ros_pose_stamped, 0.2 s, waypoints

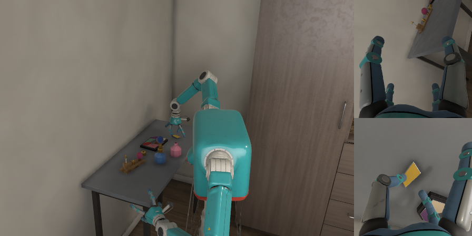R 245 -650 43, 1 -2 -100, 72 70 -1, 38, tips 0 -26 124, 96 0 108, 0 25 123, -96 0 108. L 345 167 74, 53 -84 -7, -82 -50 -28, 126, tips 0 73 123, 73 0 123, 0 -73 123, -73 0 123. Base. Camera 172 1425 1098, 3 -91 -41, -100 -4 2
right_pose: {position: {x: 0.2451, y: -0.6503, z: 0.0434}, orientation: {x: 0.388, y: 0.922, z: -0.007, w: 0.006}}
right_gripper: {position: 0.0376}
right_thumb: {thumb_x: 0.0000, thumb_y: -0.0255, thumb_z: 0.1236}
right_index: {index_x: 0.0960, index_y: 0.0000, index_z: 0.1085}
right_middle: {middle_x: 0.0000, middle_y: 0.0255, middle_z: 0.1233}
right_ring: {ring_x: -0.0960, ring_y: 0.0000, ring_z: 0.1085}
left_pose: {position: {x: 0.3452, y: 0.1671, z: 0.0741}, orientation: {x: 0.584, y: -0.440, z: 0.638, w: 0.241}}
left_gripper: {position: 0.1261}
left_thumb: {thumb_x: 0.0000, thumb_y: 0.0727, thumb_z: 0.1231}
left_index: {index_x: 0.0728, index_y: 0.0000, index_z: 0.1231}
left_middle: {middle_x: 0.0000, middle_y: -0.0728, middle_z: 0.1231}
left_ring: {ring_x: -0.0728, ring_y: 0.0000, ring_z: 0.1231}
base: {forward: 0.0000, left: 0.0000, turn_left: 0.000}

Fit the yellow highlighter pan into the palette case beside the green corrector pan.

right_pose: {position: {x: 0.2353, y: -0.6567, z: 0.0374}, orientation: {x: 0.351, y: 0.937, z: -0.004, w: -0.002}}
right_gripper: {position: 0.0380}
right_thumb: {thumb_x: 0.0000, thumb_y: -0.0256, thumb_z: 0.1236}
right_index: {index_x: 0.0956, index_y: 0.0000, index_z: 0.1089}
right_middle: {middle_x: 0.0000, middle_y: 0.0254, middle_z: 0.1234}
right_ring: {ring_x: -0.0956, ring_y: 0.0000, ring_z: 0.1088}
left_pose: {position: {x: 0.3456, y: 0.1673, z: 0.0734}, orientation: {x: 0.584, y: -0.440, z: 0.638, w: 0.241}}
